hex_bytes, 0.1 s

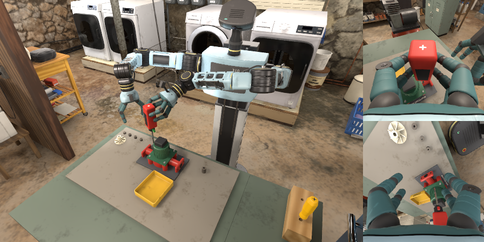R -240 575 805, 9 98 -19, 90 0 43, 80, tips 19 -48 131, 19 48 131, -19 48 131, -19 -48 131. L -139 502 721, -74 45 -50, -56 0 83, 35, tips 19 24 130, 19 -26 131, -19 -27 131, -19 24 131. Base. Camera 766, -1 60 80, 100 2 0

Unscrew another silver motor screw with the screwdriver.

80080080080080080048B80080080080080080080080080080080080081B787877800800800D2F800800800800800800800800800800800800800800800
